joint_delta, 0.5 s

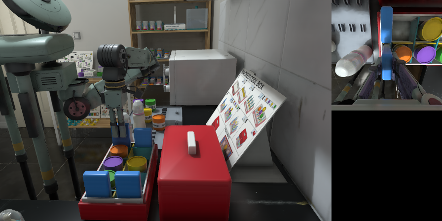R joints -16 113 62 120 56 100 -104, 433 -277 119, 0 0 -100, -17 -99 0, 20. Torso joints 609. Base. Camera 514 -997 451, 10 93 -35, 99 -12 -3

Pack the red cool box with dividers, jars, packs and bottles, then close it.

R496489519520517481496490 B500500500
